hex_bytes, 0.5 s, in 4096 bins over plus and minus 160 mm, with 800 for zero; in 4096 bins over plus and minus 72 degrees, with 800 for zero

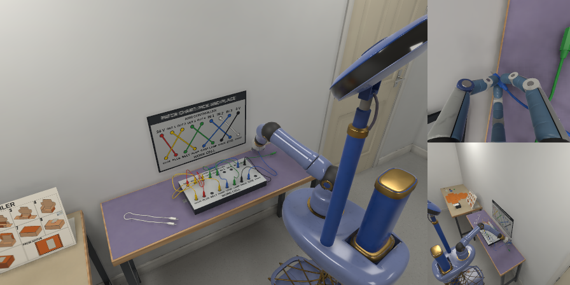R 232 1115 1536, 1 72 69, 0 69 -72, 8, tips 0 -10 144, 12 5 146, -12 5 146. Base. Camera 1157, -3 57 82, 100 6 0

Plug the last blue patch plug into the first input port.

80571C71A803801802FFF8008008007FF80D7F7800800800800800800
